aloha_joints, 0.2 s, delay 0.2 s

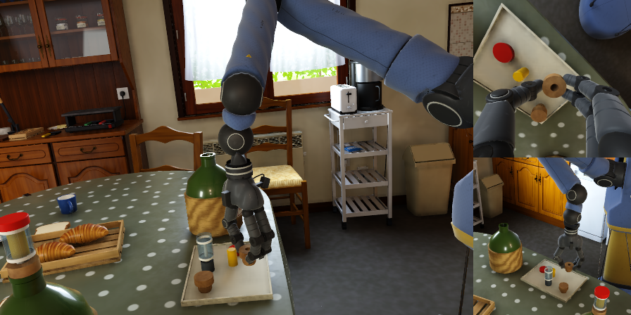R joints -40 135 29 128 -54 13 53, 596 -343 80, 0 -1 -100, -29 96 -1, 32, tips 0 -26 176, 15 29 178, -15 28 178. Torso joints 536. Camera 872 447 518, -32 -91 -25, -93 35 -10
[-0.705, 2.360, 0.511, 2.238, -0.949, 0.232, 0.921, 0.21, 0.000, -0.026, 0.176, 0.015, 0.029, 0.178, -0.015, 0.028, 0.178, 0.536]

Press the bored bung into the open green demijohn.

[-0.529, 2.292, 0.456, 2.193, -1.054, 0.370, 0.723, 0.11, 0.000, 0.000, 0.165, 0.015, 0.008, 0.171, -0.015, 0.007, 0.171, 0.536]
